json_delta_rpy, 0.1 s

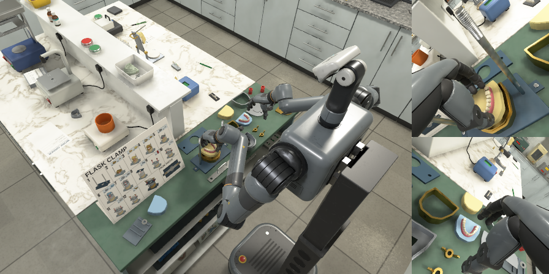R 468 -251 1032, 1 0 -100, 100 3 1, 81, tips 17 -2 124, 28 95 125, 6 96 125, -17 96 121. L 497 43 987, 1 1 -100, -100 -2 -1, 48, tips 17 -14 124, 26 -79 125, 6 -79 124, -15 -79 121. Base. Camera -144 700 2180, 46 -44 -78, -69 -72 0

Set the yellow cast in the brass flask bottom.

{"left": {"position": {"x": 0.0, "y": -0.1, "z": -2.5}, "grip": 0.35}}
